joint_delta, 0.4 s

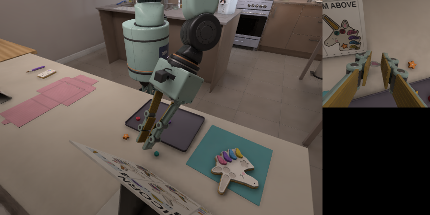R joints 45 50 114 93 -30 -31, 452 -667 75, -21 -51 -84, -93 37 1, 24. Torso joints 224. Camera 677 -951 486, -40 67 -62, 86 51 0

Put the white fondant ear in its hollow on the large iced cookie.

R480491521317539538494
